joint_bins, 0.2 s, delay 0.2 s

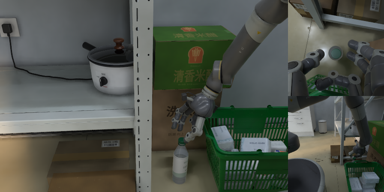R joints 43 63 11 88 24 39 -39, 622 -233 260, 29 37 -88, 79 -61 0, 54, tips 0 -41 176, 30 36 178, 0 36 178, -30 -25 119. Torso joints 299. Camera 174 525 881, 58 -67 -47, -75 -66 0

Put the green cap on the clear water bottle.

135 118 126 131 122 139 123 90 128 128 128 128 128 128 128 128 128 128 128 128 128
